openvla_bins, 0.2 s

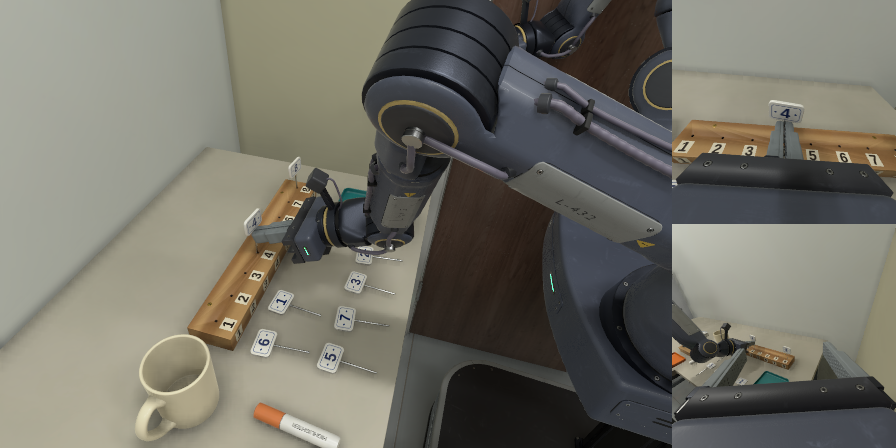R 206 -304 773, -96 24 -10, -24 -65 72, 110. L -123 17 701, -90 11 43, 27 -62 74, 2. Camera 553, 3 -75 -66

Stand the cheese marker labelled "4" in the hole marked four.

128 128 128 128 128 128 255 128 131 130 128 128 128 0
